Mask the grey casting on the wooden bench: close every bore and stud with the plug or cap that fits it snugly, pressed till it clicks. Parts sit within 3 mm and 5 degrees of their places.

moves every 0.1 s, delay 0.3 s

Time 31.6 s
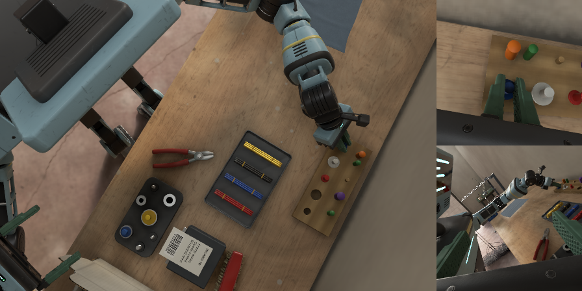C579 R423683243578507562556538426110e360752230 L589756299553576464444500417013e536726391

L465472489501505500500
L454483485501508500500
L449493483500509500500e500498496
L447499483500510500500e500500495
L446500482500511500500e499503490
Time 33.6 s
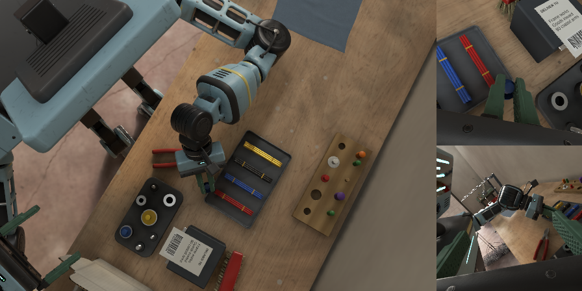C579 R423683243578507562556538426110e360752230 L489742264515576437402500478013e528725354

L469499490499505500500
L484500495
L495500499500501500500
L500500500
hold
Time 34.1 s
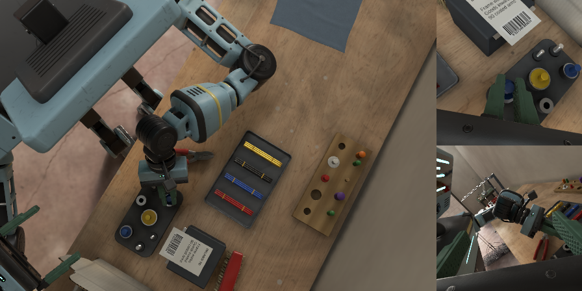C579 R423683243578507562556538426110e360752230 L469742257507576436401500489013e520725341

L500502500
L499511500
L499521501
L500521501
L500516500
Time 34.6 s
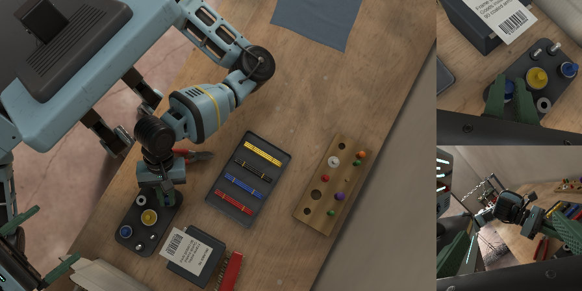C579 R423683243578507562556538426110e360752230 L469744257507577436401500489013e520726341

L500512500e501505504
L500512500e501505504
L500512500e500505503
L500513500e500506503
L500516500
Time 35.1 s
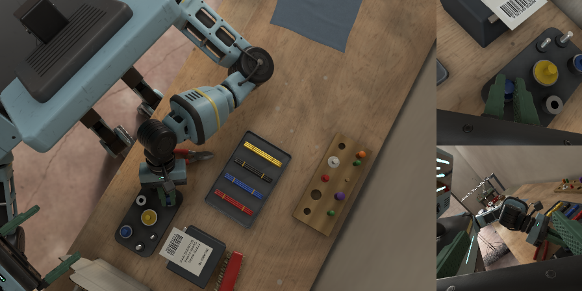C579 R423683243578507562556538426110e360752230 L469752257507576436401500489013e520730343

L500517499
L500508500503500501500
L500498500
L500496500
hold
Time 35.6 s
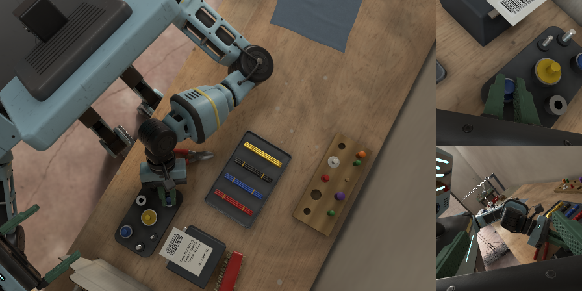C579 R423683243578507562556538426110e360752230 L469754257507575434401500489013e520731344

hold
hold
L500495500499500500519
hold
hold
hold
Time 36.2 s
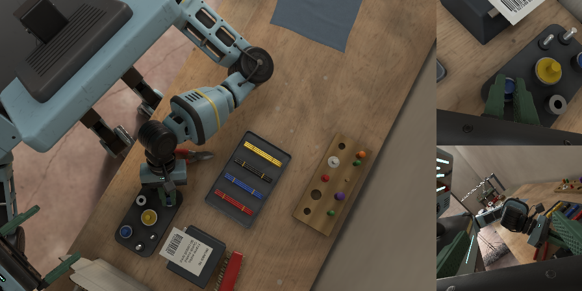C579 R423683243578507562556538426110e360752230 L469754257507577436401500489013e520731343

L500499500
L501485500
L504472501501499500500
L521475503501497500500
L540486506500494500500
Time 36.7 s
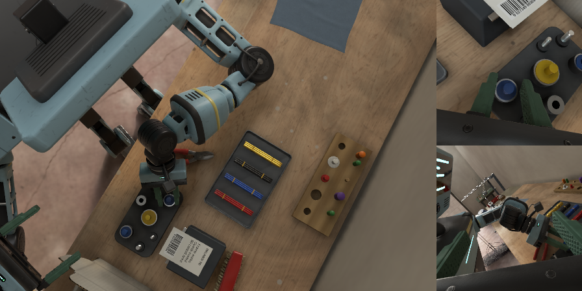C579 R423683243578507562556538426110e360752230 L469751257507576436401500489032e520729343

L552494508500492500500
L554498509500491500500
L554500508500490500500e516497529
L553501508500490500500e514496527
L554500508500489500500
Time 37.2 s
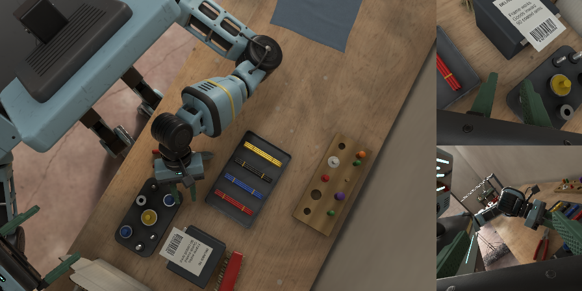C579 R423683243578507562556538426110e360752230 L487742260513577437402500480032e527725352

L554500509500488500500
L553500508500488500500
L553501508500488499500
L554501509500488499500
L554500509500488500500
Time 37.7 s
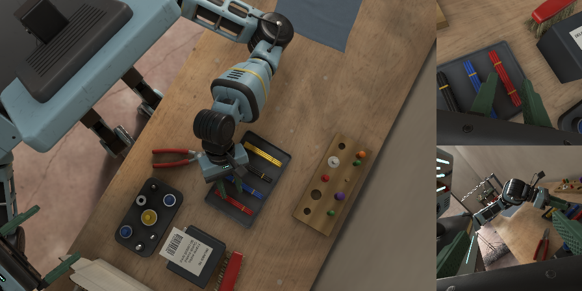C579 R423683243578507562556538426110e360752230 L516742265525577441408499460032e533724365

L554500508500488500500
L554500508500488500500e503494510
L553500508500489500500
L553500509500490500500
L552502508500491499500
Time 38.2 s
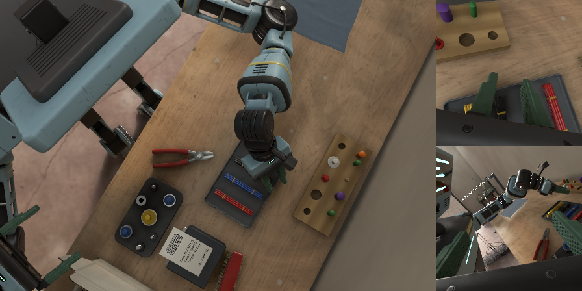C579 R423683243578507562556538426110e360752230 L545742270538577448419500441032e535722372

L550503508500492499500
L537509506500495500500
L523514504499497500500
L510511502
hold
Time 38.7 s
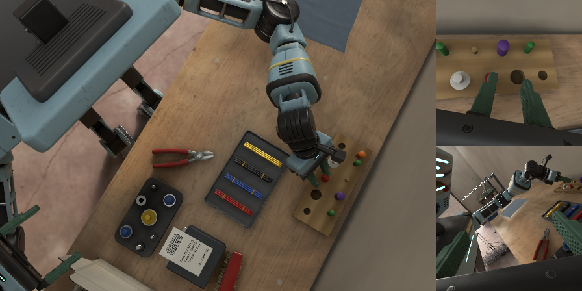C579 R423683243578507562556538426110e360752230 L573743276546577455430500428032e535721373

hold
hold
L500511498
L500522497
L499524498
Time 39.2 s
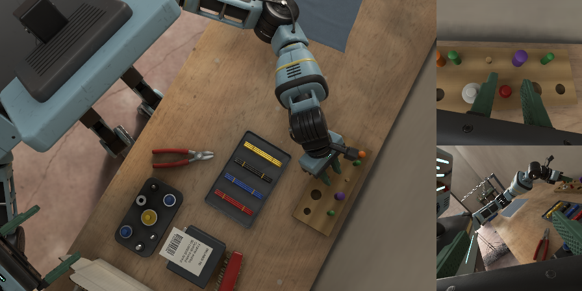C579 R423683243578507562556538426110e360752230 L577747276547576455431500427032e535722374

L499518500
L500509500
hold
L500500500
L500500500500500500469
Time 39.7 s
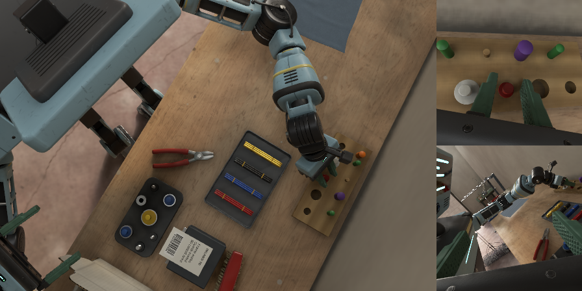C579 R423683243578507562556538426110e360752230 L577756276547576456431500427032e534727374

hold
hold
hold
L500498500
L499485500
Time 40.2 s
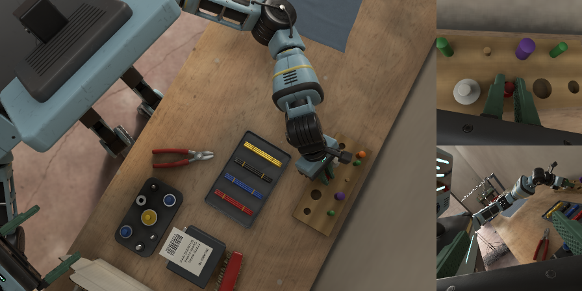C579 R423683243578507562556538426110e360752230 L577756276547576456431500427013e534727374

L496472499
L481467498501502500500
L464472495501505500500
L452483494500507500500e501495500
L446494493500509500500e501497501
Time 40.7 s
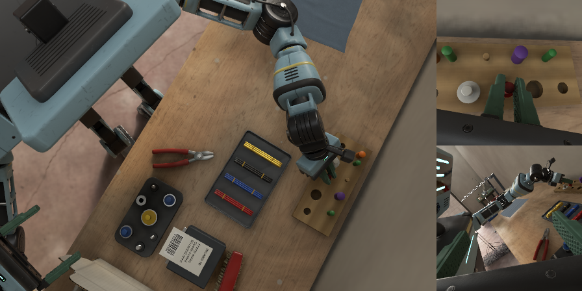C579 R423683243578507562556538426110e360752230 L573746275546576455431500428013e535723373

L444500493500511500500e499503497
L444500493500511500500e498504494
L443500492500512501500
L442500492501512501500
L443501493501512500500
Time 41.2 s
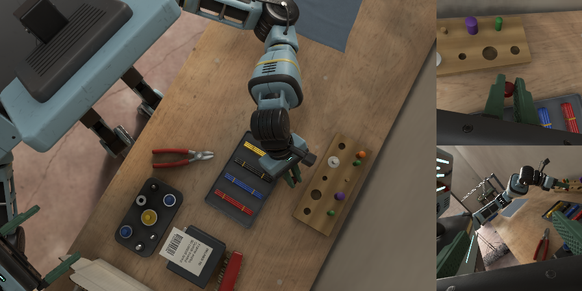C579 R423683243578507562556538426110e360752230 L545742271539576448420500441013e535722372

L444501492500513500500
L444500492500514500500
L444499493500514500500
L443499493500513500500
L443500492500513501500e490500476
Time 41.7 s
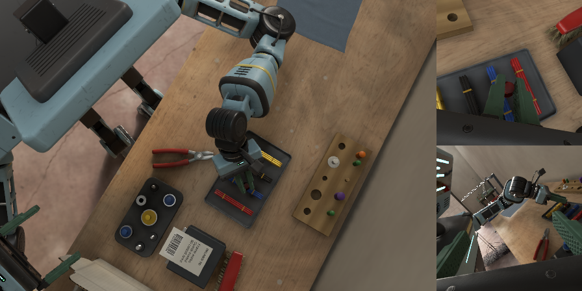C579 R423683243578507562556538426110e360752230 L514742266525576441408500461013e532724364

L443500492500512501500e488499474
L443500493500512500500e486500472
L443500493500512500500e484500471
L444499493500511500500
L444499493500510500500
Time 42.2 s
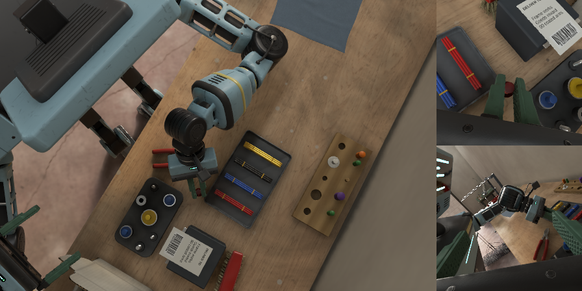C579 R423683243578507562556538426110e360752230 L483742262510576436401500484013e526725350

L446500493500509501500
L456500494500507501500
L468500496500505500500
L483500498
hold
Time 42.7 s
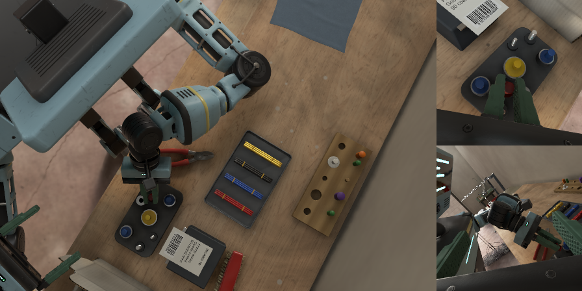C579 R423683243578507562556538426110e360752230 L453742257498577436400500502013e515724335

L500500500
hold
L500502500
L499510500
L499519500
L500519500499500500500
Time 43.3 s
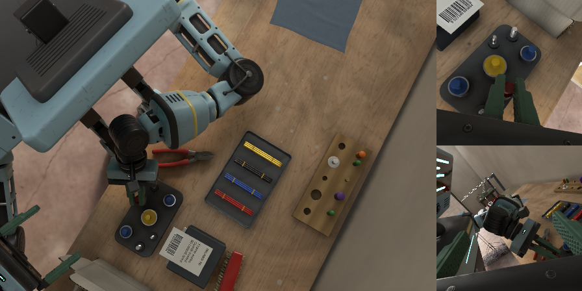C579 R423683243578507562556538426110e360752230 L450742257498577436400500504013e512724332

L500515500
L500513500
L500513500
L500512500
L500512500
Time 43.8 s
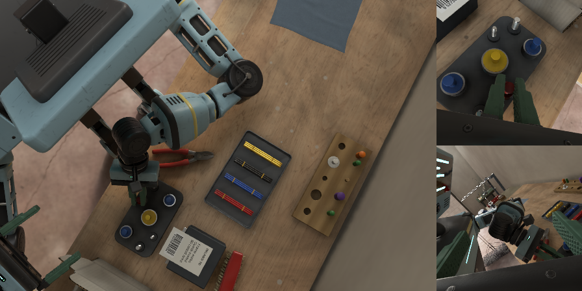C579 R423683243578507562556538426110e360752230 L450750257498576435400500504013e512730334

L501514500
L501515500
L501507500
L501499500
L501497500
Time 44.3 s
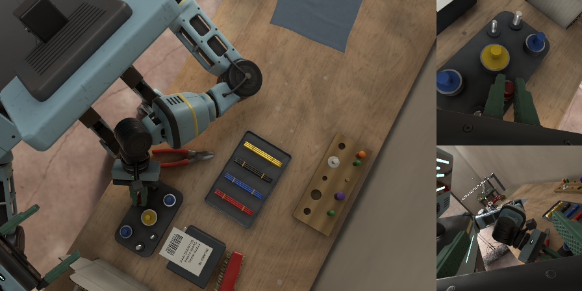C579 R423683243578507562556538426110e360752230 L450753257497574433400500504013e513732335

hold
L501496500
hold
L501496500500500500519
hold
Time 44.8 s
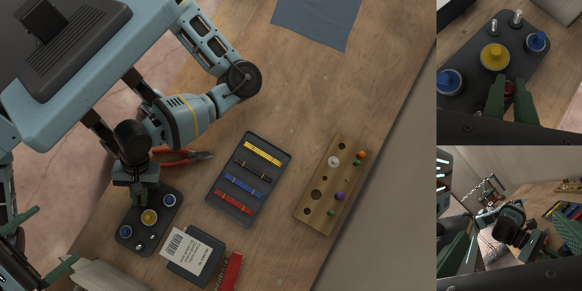C579 R423683243578507562556538426110e360752230 L450753257498576436400500504013e512731334

hold
hold
L500497500
L501483500
L505470500500499500500
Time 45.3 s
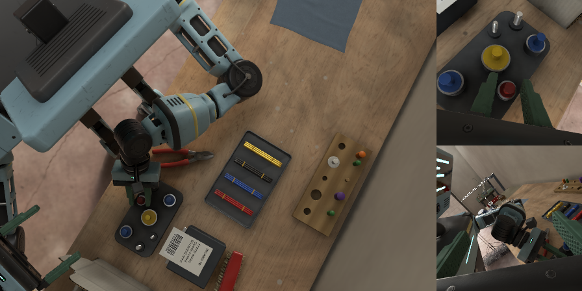C579 R423683243578507562556538426110e360752230 L450752257498576435400500504032e512731334

L524474499500497500500e512483507
L545487497499494500500e521490520
L556496496499492500500
L557499497499492500500
L556500497499491499500
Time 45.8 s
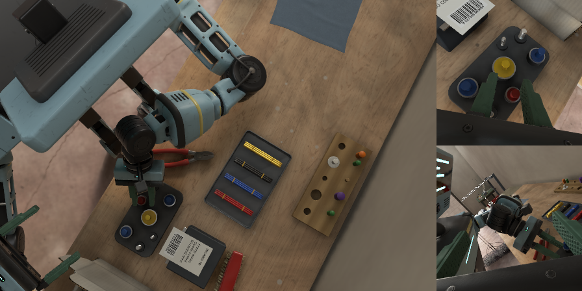C579 R423683243578507562556538426110e360752230 L460742256501576435400500499032e517724337

L557500496499490499500
L557500496499489499500
L558500497499488500500
L558500497498488500500
L558501497499488499500e509496516
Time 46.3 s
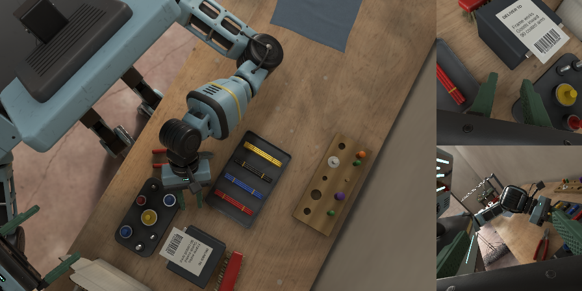C579 R423683243578507562556538426110e360752230 L491742255513575435402501482032e526725350

L557501496499489499500
L556500496498489499500
L557500497498488500500
L557500497499488500500
L557500497499489499500
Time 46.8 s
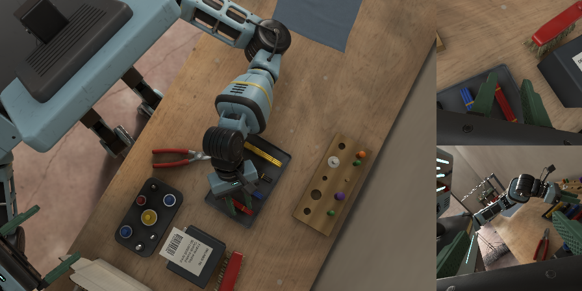C579 R423683243578507562556538426110e360752230 L526742254529573438409501459032e530724358

L557500496499489499500
L557500496499490499500
L556500496498491499500
L556501497498491500500
L553503497499492500500
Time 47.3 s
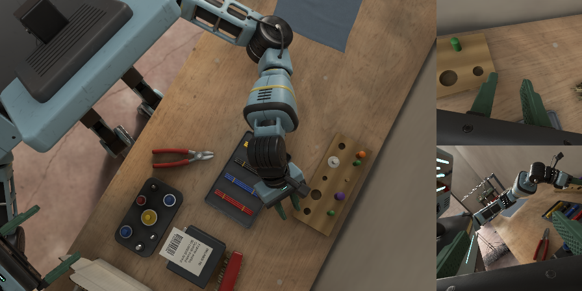C579 R423683243578507562556538426110e360752230 L554742252540572443418500443032e531722358

L539510497500495499500
L523515498500497499500
L510512499
L503504499
hold
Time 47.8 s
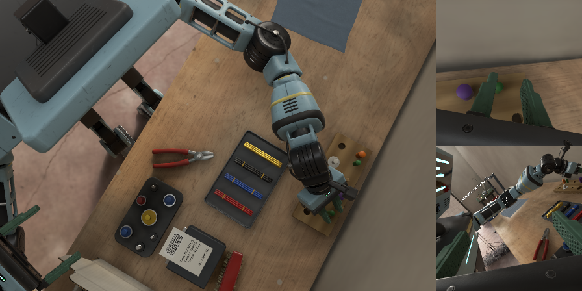C579 R423683243578507562556538426110e360752230 L577746252547571447425500434032e528720353

hold
hold
L500508501
L501516501499500500500
L501518501
L501514500
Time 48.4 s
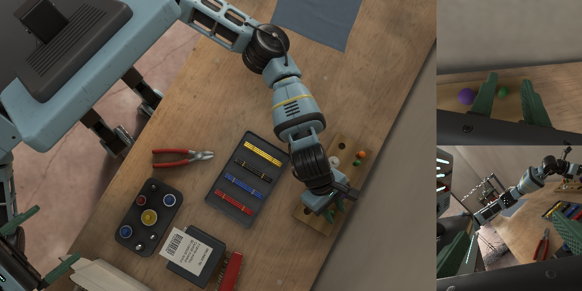C579 R423683243578507562556538426110e360752230 L578748252547571447425500433032e528721353

L500507500
hold
hold
L500501500500500500469
hold
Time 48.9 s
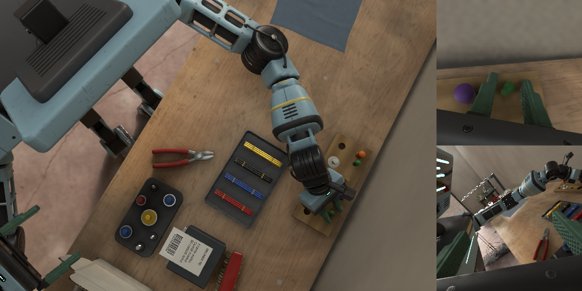C579 R423683243578507562556538426110e360752230 L579754252547570447425500434032e528724354

hold
hold
L500497500
L499485500
L495471500
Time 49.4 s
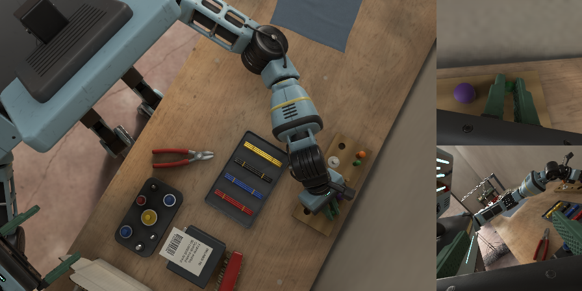C579 R423683243578507562556538426110e360752230 L579754252547570447425500434013e528725354

L480464499501501500500
L465467498501502500500
L454477496500503500500e503492503
L448489496500503500500
L444496496501503500500
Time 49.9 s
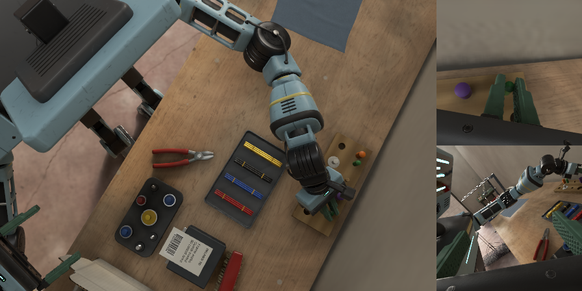C579 R423683243578507562556538426110e360752230 L570740251547570446424500435013e529719354

L443499495501504501500
L443500495500504501500
L444501495500504500500
L444501495500505500500
L443501495501505501500
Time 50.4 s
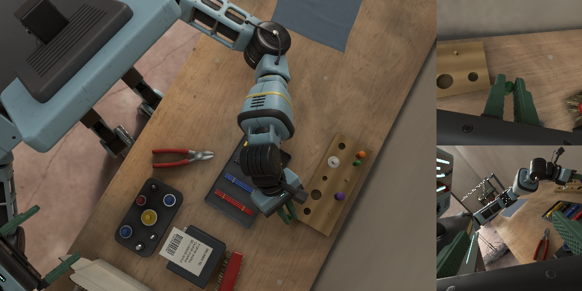C579 R423683243578507562556538426110e360752230 L541737248543570443420500439013e528720352

L444500495501504500500
L444500495500504500500
L444500495500504500500
L445500495500505500500
L444500495500505500500
